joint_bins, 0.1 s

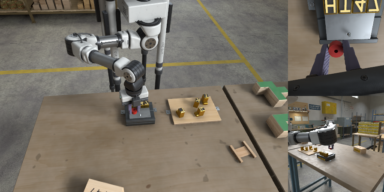R joints 92 95 -78 125 -79 97 -143, 577 -191 959, 1 0 -100, 6 100 0, 25. Torso joints 612. Base. Camera 1070 -355 1623, -62 26 -74, 36 93 3

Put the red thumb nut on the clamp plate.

127 126 126 131 126 126 122 0 128 128 128 128
